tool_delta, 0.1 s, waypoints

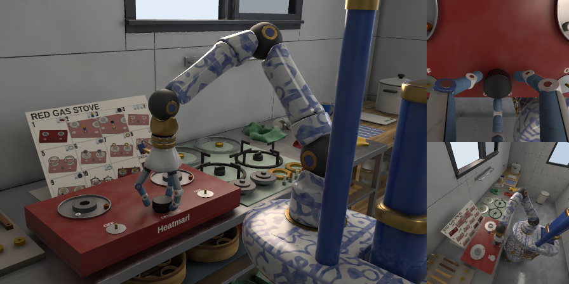R -113 480 974, -1 100 1, 97 1 26, 62, tips 0 -39 147, 34 20 146, -34 19 146. Base. Camera 576, 1 31 95, 100 -4 0

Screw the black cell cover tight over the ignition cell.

R500500500500500501495t500505500i496498501m504498501 B500500500
